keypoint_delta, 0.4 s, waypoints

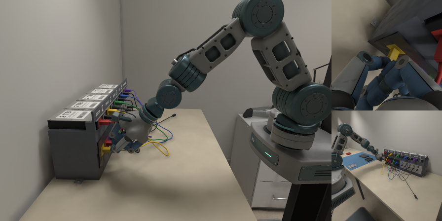R -156 339 591, -66 75 11, 9 -6 99, 0, tips 0 -1 153, -23 0 95, 0 17 158, 16 0 125. Base. Camera 434, 1 33 95, 100 -3 0

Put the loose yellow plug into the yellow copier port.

R505501499498498498498498498t500508495i499500501m500484492r502500498 B501500499
